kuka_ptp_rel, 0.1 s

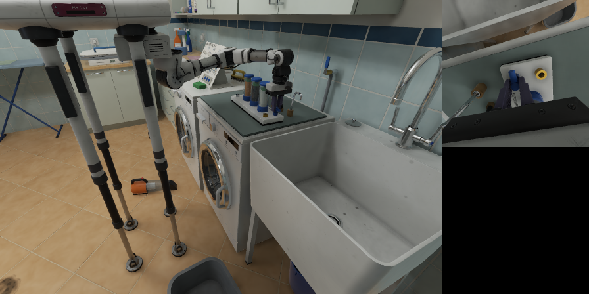R joints -22 97 83 103 -98 -96 9, 672 -248 926, 0 0 -100, -100 1 0, 17. Torso joints 583. Base. Camera 78 -1023 1307, 31 78 -53, 93 -38 -1

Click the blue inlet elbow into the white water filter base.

PTP_REL {A1 0.00, A2 -0.24, A3 0.22, A4 0.05, A5 0.27, A6 0.16, A7 0.00}
GRIP(0.0)
